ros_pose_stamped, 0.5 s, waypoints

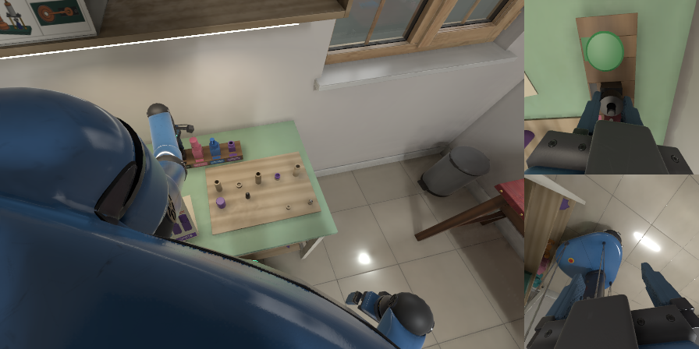R 230 -235 131, 0 0 -100, -8 -100 0, 94. L 419 656 86, 0 -1 -100, 89 46 -1, 35. Base. Head 30 59. Camera 88 34 891, 44 26 -86, 50 -87 0
right_pose: {position: {x: 0.2298, y: -0.2353, z: 0.1314}, orientation: {x: 0.999, y: -0.042, z: -0.001, w: 0.002}}
right_gripper: {position: 0.0940}
left_pose: {position: {x: 0.4193, y: 0.6562, z: 0.0860}, orientation: {x: 0.518, y: 0.855, z: -0.005, w: 0.001}}
left_gripper: {position: 0.0353}
base: {forward: 0.0000, left: 0.0000, turn_left: 0.000}
head: {pan: 0.525, tilt: 1.036}

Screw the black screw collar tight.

right_pose: {position: {x: 0.2297, y: -0.2353, z: 0.1314}, orientation: {x: 0.999, y: -0.042, z: -0.001, w: 0.002}}
left_pose: {position: {x: 0.4195, y: 0.6560, z: 0.0856}, orientation: {x: 0.872, y: 0.490, z: -0.005, w: 0.004}}
left_gripper: {position: 0.0275}
